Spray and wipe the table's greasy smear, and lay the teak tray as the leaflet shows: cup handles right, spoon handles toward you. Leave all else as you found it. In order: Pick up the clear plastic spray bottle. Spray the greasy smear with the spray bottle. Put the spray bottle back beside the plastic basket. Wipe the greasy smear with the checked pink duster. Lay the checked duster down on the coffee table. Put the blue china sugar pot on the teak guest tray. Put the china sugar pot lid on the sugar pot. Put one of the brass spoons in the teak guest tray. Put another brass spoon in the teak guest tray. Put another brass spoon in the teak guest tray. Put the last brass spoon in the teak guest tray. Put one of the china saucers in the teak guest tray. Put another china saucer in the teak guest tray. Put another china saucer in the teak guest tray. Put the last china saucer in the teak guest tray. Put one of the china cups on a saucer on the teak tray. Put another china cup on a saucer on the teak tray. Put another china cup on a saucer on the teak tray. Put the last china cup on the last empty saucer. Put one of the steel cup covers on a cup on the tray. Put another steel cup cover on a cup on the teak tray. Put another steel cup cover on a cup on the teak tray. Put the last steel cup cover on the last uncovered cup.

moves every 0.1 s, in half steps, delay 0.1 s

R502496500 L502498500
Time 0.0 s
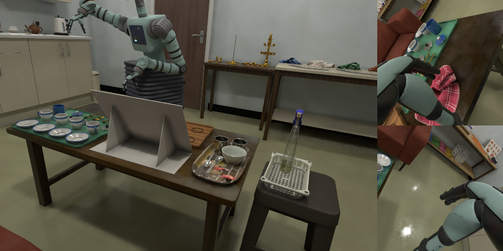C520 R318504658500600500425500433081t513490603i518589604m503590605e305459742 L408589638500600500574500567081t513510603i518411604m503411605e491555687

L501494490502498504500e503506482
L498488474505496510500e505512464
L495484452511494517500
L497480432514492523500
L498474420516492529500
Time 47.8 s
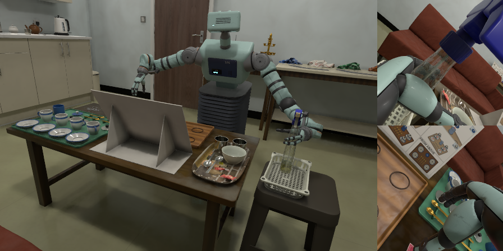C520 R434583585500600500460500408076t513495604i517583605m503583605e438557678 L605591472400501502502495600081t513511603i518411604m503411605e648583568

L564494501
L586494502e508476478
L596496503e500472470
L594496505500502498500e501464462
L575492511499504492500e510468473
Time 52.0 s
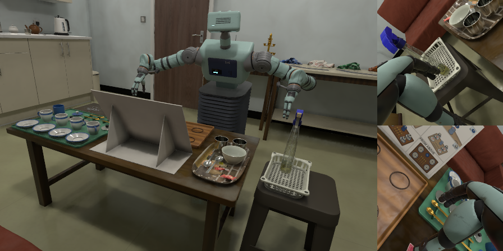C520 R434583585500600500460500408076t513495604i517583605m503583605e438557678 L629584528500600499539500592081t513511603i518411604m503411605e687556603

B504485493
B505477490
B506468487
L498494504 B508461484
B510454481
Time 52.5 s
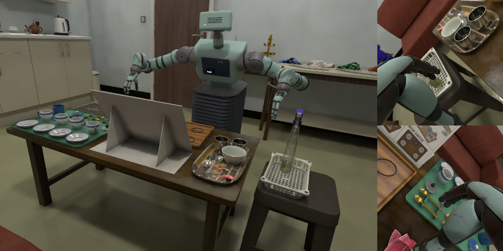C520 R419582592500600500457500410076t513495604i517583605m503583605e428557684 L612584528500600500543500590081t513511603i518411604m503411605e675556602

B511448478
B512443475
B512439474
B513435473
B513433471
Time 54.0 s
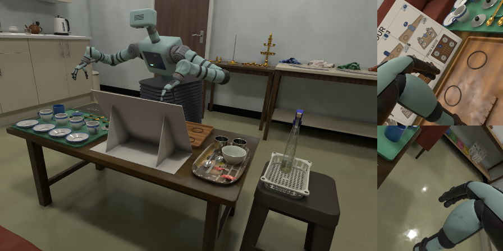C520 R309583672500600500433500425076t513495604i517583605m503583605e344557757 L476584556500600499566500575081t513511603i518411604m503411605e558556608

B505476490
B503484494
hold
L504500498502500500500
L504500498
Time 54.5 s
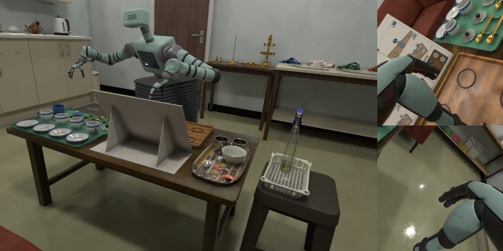C520 R300583681500600500431500427076t513495604i517583605m503583605e336557767 L464584561500600499568500573081t513511603i518411604m503411605e545556611

hold
hold
hold
hold
R517498489500498500500t499502500i500498500m500498500
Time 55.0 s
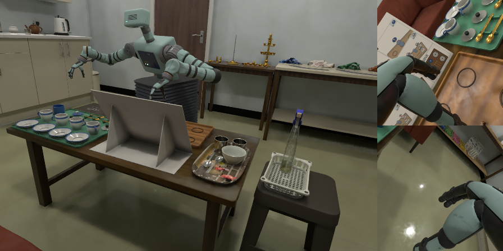C520 R301583681500600500431500427076t513495604i517583605m503583605e336557767 L464584561500600500568500573081t513511603i518411604m503411605e545555611

R536500476500494500500t500505501
R555500464500492500500t500510501i500494501m500496500
R570502453500488500500t500501500i500499500m500499500e482506467
R578502445498486500500t500497499e479514454
R582502442498486500500e476516444
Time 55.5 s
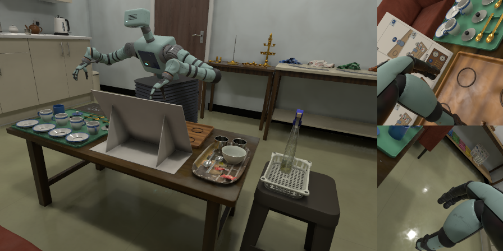C520 R314584671500600501437500422066t513501605i517579606m503580605e333557763 L464584561500600500568500573081t513511603i518411604m503411605e545555611

R586504440500486498500e477522432
R587502438500486498500t500499500e481528422
R587502438498486500500e486532417
R586504440498484500500e492536411
R586504440498484498500e499538406
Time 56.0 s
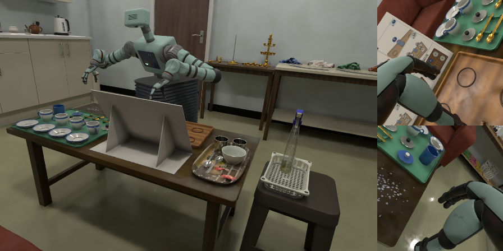C520 R337586654499600500448500415071t513497604i517581605m503581605e327563744 L464584561500600500568500573081t513511603i518411604m503411605e545555611

R586502440500486498500e507536402
R586502440500486498500e515532401
R584502440498486498500e521530403
R584504442498486500500e527528406
R584504442498486500500e535522408
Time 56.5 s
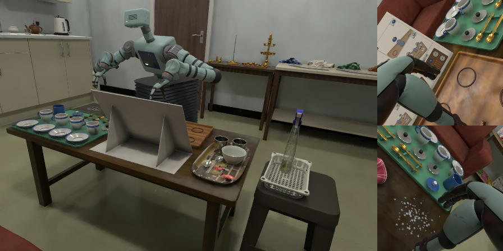C520 R360588637500600500460500409071t513497604i517581605m503581605e329572717 L465584560500600500568500573081t513511603i518411604m503411605e545555611

R586502442500486498500e540518413
R586502442500484498500
R584504440498484500500
R582504442498486500500
R578506447498488498500
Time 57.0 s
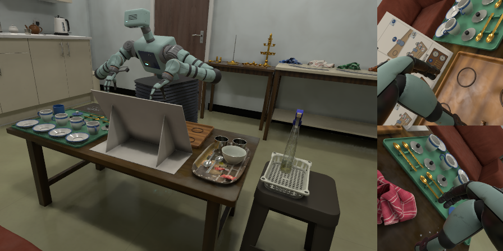C520 R384590619499600501473500404071t513497604i517581605m503581605e341576692 L465584560500600500568500573081t513511603i518411604m503411605e545555611

R570512453498488498500
R551528466498488498500
R532540478498488498500
R515540491498490498500
R504530498
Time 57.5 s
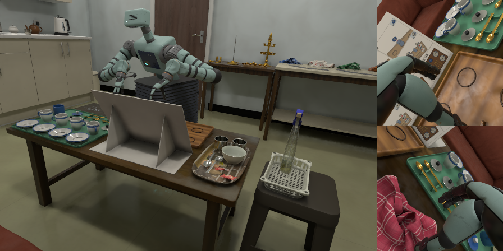C520 R398597609500600501484501401071t513497604i517581605m503581605e351578681 L465584560500600500568500573081t513511603i518411604m503411605e545555611

R498516502498498500500
hold
hold
hold
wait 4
R506514498
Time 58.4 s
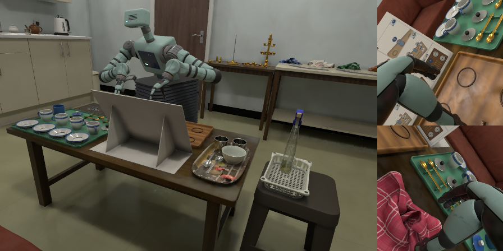C520 R398601609500600500485500401071t513497604i517581605m503581605e351579683 L465584560500600500568500573081t513511603i518411604m503411605e545555611

R514532495
R516546495
R514554495
R508558497
R504554500e503508510
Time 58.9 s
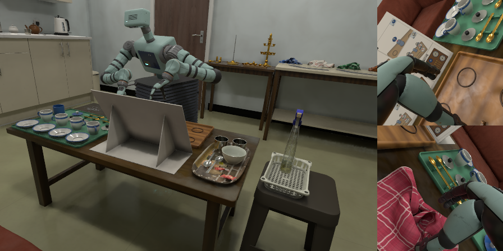C520 R401611607499600500485500401071t513497604i517581605m503581605e355582684 L465584560500600500568500573081t513511603i518411604m503411605e545555611

R502542502e499506508
R500530502e500506506
R500514502
R500500502
hold
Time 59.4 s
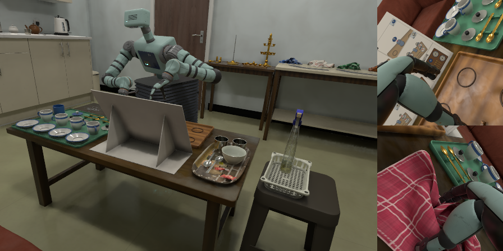C520 R402622607499600500485500401071t513497604i517581605m503581605e355584686 L465584560500600500568500573081t513511603i518411604m503411605e545555611

hold
Rt500504500i500497500m500497500
Rt500506500i500495500m500495500
Ri500495500m500495500
Rt500505500i500495500m500495500
Rt500506500i500495500m500495500
Ri500495500m500495500
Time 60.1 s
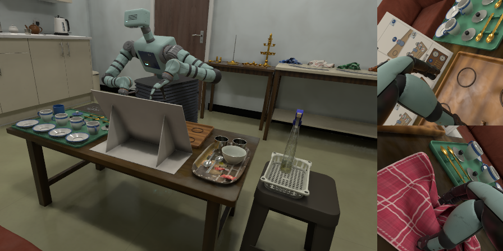C520 R402622607500600500485500401058t513504604i517574605m503575605e355584686 L465584560500600500568500573081t513511603i518411604m503411605e545555611

Rt500505500i500495500m500495500
Rt500505500i500495500m500495500
Rt500505500i500495500m500495500
Rt500505500i500495500m500495500
Ri500495500m500495500
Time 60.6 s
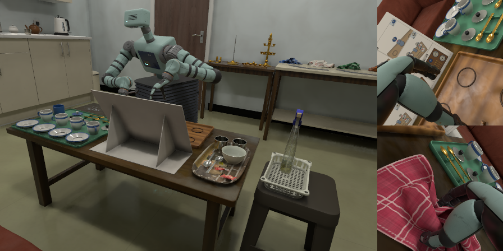C520 R402622607500600500485500401043t513512604i517567605m503568605e355584686 L465584560500600500568500573081t513511603i518411604m503411605e545555611

Rt500504500i500495500m500495500
Rt500504500i500495500m500495500
Rt500504500i501495500m500495500
Rt500504500i501495500m500495500
Rt500504500i500495500m500495500
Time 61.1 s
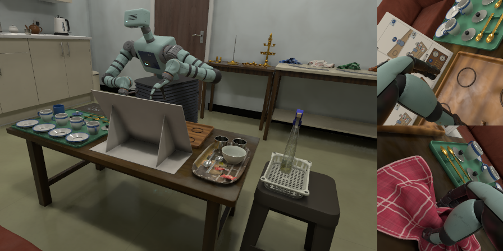C520 R402622607500600500485500401031t513517604i518559605m503560605e355584686 L465584560500600500568500573081t513511603i518411604m503411605e545555611

Rt500504500i500495500m500495500
Rt500504500i500495500m500495500
Rt499505500i500495500m500495500
Rt499505500i500494500m500495500
Rt500505500i500494500m500495500
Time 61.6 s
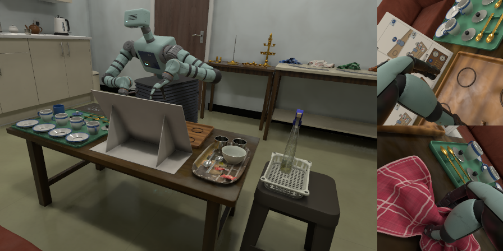C520 R402622607500600500485500401018t513522605i518552606m503553605e355584686 L465584560500600500568500573081t513511603i518411604m503411605e545555611

Rt500505500i500494500m500495500
Rt500505500i500494500m500495500
Rt500506500i500493499m500495500
Rt500507499i500492498m500494499
Rt500508499m500494499
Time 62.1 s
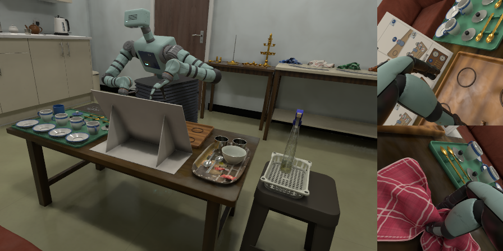C520 R402621607500600500485500401007t512527605i518544606m503547606e355584686 L465584560500600500568500573081t513511603i518411604m503411605e545555611

Rt500503499m500494499
Ri499498499m500494499
Rt501506498m500497499
Rt502519494i498491496m501496497
Rt503530488i498483492m501492495
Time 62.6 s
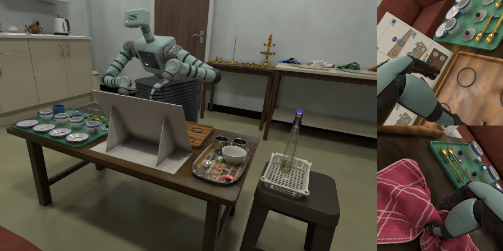C520 R402621607500600500485500401004t512526605i518543606m503543606e355584686 L465584560500600500568500573081t513511603i518411604m503411605e545555611

Rt505537481i498477488m501489493
R500500502
hold
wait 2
R500498502
R496486502
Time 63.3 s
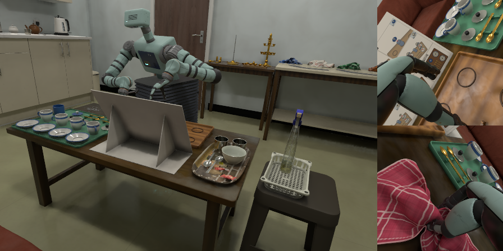C520 R402621607500600500485500401001t512529605i517542606m506543606e355584686 L465584560500600500568500573081t513511603i518411604m503411605e545555611

R486474501
R466476500
R442486500
R418496498
R402500497
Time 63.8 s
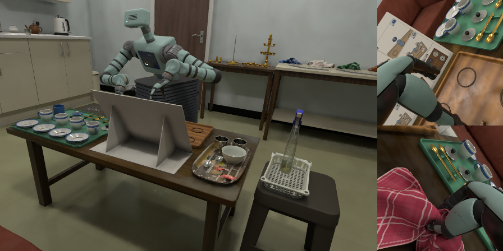C520 R394618607500600500485500401001t513529605i517542606m506543606e350582687 L465584560500600500568500573081t513511603i518411604m503411605e545555611

R394500496e446466530
R394502498e450466529
R405510507e462476533
R417518516
R422518525
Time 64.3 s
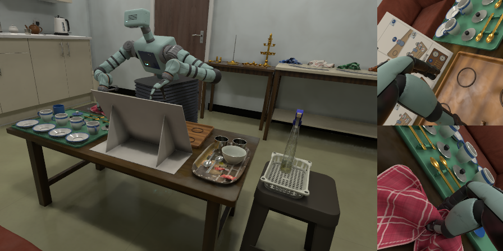C520 R367620606500600500485500401001t513529605i517542606m506543606e337575697 L465584560500600500568500573081t513511603i518411604m503411605e545555611

R424514531
R423510535
R421508536
R419508538
R421508538
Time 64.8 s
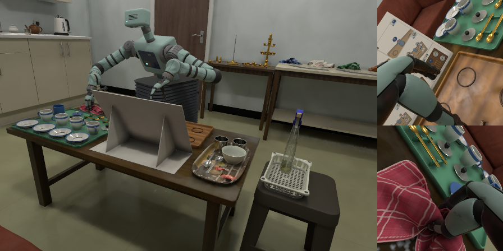C520 R346622614500600499486499401001t513529605i517542606m506543606e329569709 L465584561500600500568500573081t513511603i518411604m503411605e545555611

R427508535
R440508532
R466508534
R493508536
R518508523
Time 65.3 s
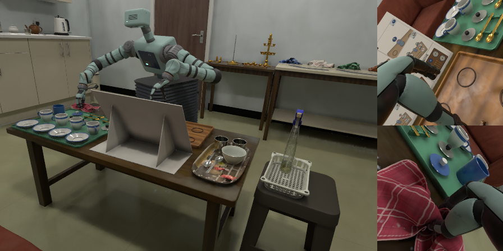C520 R329622623500600499485499401001t513529605i517542606m506543606e325564718 L465584560500600500568500573081t513511603i518411604m503411605e545555611

R540508505
R561508486e512520475
R576508475
R582508470
R584508468
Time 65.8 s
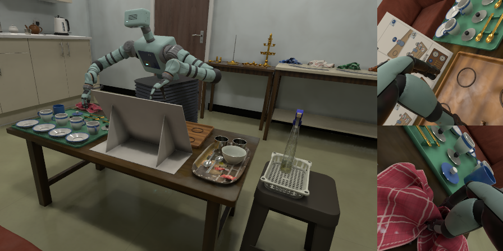C520 R340622622499600499485499401001t513529605i517542606m506543605e326567717 L465584561500600500568500573081t513511603i518411604m503411605e545555611

R580508470
R574508475
R559508492
R541508511
R516508523
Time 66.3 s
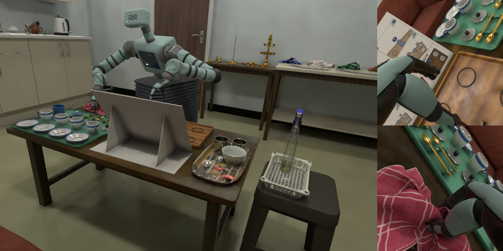C520 R358622615499600500485499401001t513529605i517542606m506543605e333574707 L465584560500600500568500573081t513511603i518411604m503411605e545555611

R490508529
R459508535
R437508536
R425508537
R421508536e473464540
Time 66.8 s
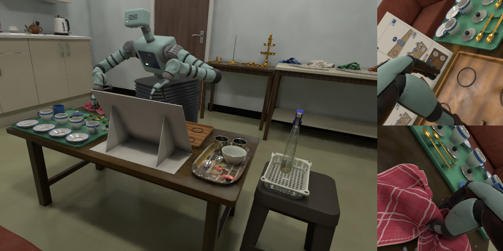C520 R353622622500600499486499401001t513529605i517542606m506543605e330572715 L465584560500600500568500573081t513511603i518411604m503411605e545555611

R423508537
R427508535
R445508534
R468508532
R486508521
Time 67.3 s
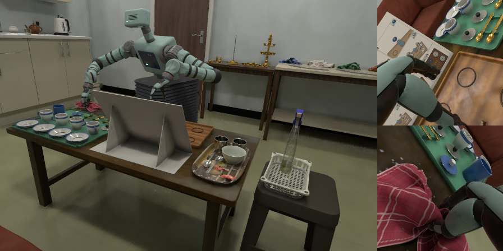C520 R334622631500600499486499401001t513529605i517542606m506543605e324562725 L465584560500600500568500573081t513511603i518411604m503411605e545555611

R497508510
hold
hold
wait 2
R513508511
R529508516
